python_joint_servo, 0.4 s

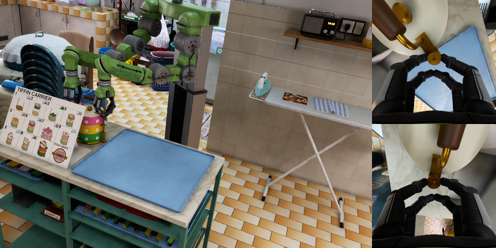R joints -20 56 1 53 124 142 100, 646 9 1004, 0 0 -100, 72 70 0, 21, tips 18 -18 146, 18 18 146, -18 6 143, -18 -5 143. L joints -2 -3 84 30 124 143 122, 545 185 1003, 0 0 -100, -100 6 0, 21, tips 19 19 146, 18 -18 146, -18 -6 143, -18 5 143. Torso joints 756. Base. Camera 1157 1604 1761, -56 -69 -46, -81 58 11
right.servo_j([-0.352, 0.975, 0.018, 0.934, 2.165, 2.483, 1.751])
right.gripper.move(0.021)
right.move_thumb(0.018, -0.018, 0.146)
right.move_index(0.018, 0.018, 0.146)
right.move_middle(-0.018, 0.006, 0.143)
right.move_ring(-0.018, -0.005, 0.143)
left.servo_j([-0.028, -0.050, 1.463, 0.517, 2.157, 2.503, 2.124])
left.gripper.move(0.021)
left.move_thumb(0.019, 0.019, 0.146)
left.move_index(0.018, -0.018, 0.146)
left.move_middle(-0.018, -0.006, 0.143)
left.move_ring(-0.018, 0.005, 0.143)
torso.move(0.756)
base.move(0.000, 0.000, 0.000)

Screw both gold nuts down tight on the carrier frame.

right.servo_j([-0.351, 0.967, 0.014, 0.945, 2.163, 2.488, 1.842])
right.gripper.move(0.023)
right.move_thumb(0.018, -0.019, 0.146)
right.move_index(0.018, 0.020, 0.146)
right.move_middle(-0.018, 0.007, 0.144)
right.move_ring(-0.018, -0.007, 0.143)
left.servo_j([-0.028, -0.042, 1.462, 0.498, 2.172, 2.480, 2.029])
left.gripper.move(0.023)
left.move_thumb(0.019, 0.020, 0.147)
left.move_index(0.018, -0.019, 0.146)
left.move_middle(-0.018, -0.008, 0.144)
left.move_ring(-0.018, 0.006, 0.143)
torso.move(0.758)
